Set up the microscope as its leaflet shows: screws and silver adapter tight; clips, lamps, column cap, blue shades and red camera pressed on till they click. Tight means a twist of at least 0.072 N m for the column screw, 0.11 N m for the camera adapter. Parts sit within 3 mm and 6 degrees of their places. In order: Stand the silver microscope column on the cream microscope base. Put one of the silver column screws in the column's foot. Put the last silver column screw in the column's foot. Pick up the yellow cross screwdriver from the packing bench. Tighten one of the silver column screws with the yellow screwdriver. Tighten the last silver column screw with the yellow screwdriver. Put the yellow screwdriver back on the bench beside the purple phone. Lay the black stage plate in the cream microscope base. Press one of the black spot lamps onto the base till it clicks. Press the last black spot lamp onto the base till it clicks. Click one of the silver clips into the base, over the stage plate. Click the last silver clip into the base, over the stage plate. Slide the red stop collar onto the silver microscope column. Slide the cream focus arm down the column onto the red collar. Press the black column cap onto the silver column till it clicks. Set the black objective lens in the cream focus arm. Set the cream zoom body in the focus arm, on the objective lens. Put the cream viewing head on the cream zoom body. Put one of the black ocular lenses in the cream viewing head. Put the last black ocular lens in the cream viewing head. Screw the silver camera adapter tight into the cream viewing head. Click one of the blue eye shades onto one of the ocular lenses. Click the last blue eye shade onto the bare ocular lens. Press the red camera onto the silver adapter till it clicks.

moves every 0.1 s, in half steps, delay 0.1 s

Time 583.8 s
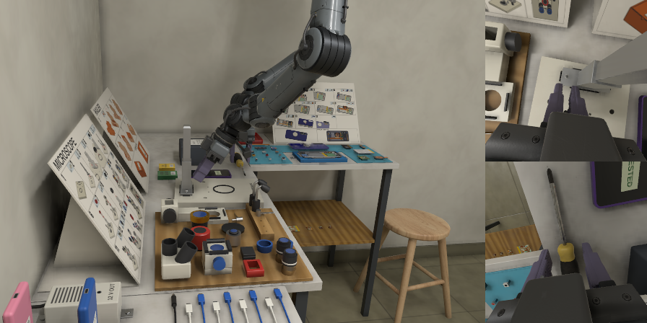C518 R504626634500600500401500485050e571516656 L470612550447585494490500599013e543514495

R501518502
hold
hold
R500500500500500500460
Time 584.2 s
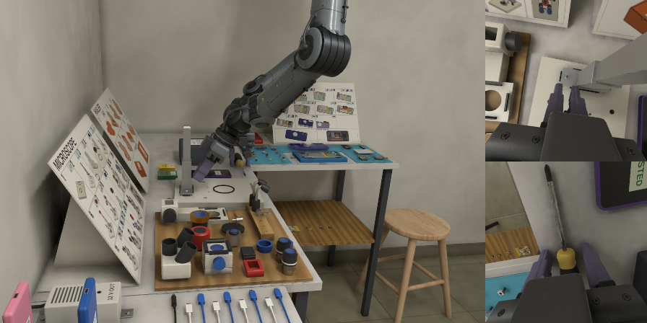C518 R504629634500600500401500484050e569516655 L470612550447585494490500599013e543514495

R500500500500500500460
R500500500498500501460
R500500500500500500460
R500500500500500500469
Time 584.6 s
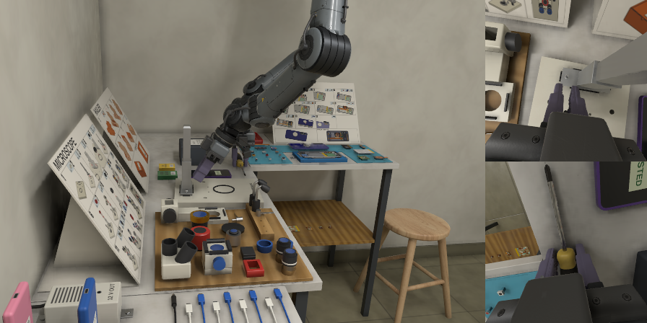C518 R505629634500600500401500484027e569516655 L470612550447585494490500599013e543514495

hold
hold
hold
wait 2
R498474501
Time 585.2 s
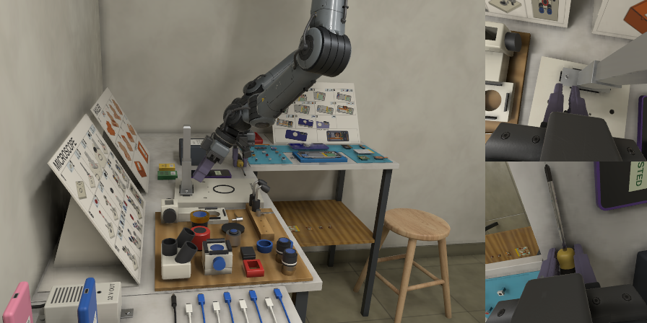C518 R504629634500600500401500484026e569516655 L470612550447585494490500599013e543514495

R498450501501498502500
R497442500505490509500e550504526
R495448497507482518500e550500536
R492460494509472526500e541490554
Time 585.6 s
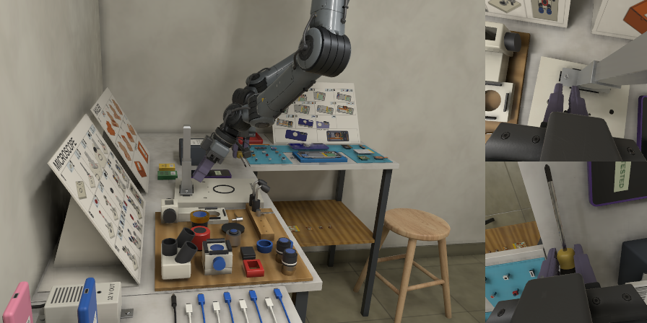C518 R503617634493600502403493477026e578516661 L470612550448585494490500599013e543514495

R489470493511464535500e529482567
R490474490512460540500e518476570
R491474489513460541500e509474565
R491474489514458543500e503476554
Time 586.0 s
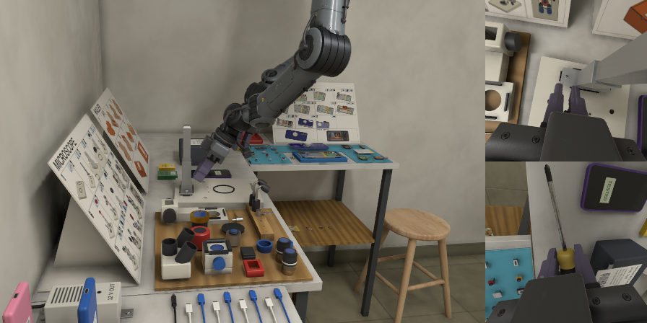C518 R501611632464593505419471450026e582512675 L470612550448585494490500599013e543514495

R491474489514458543500 L500496503500500500533
R490472488513460541500 L504480512502498499500e497498493
R489470486513460541500 L512462524503494495500
R490470488514460543500 L516442536504488492500
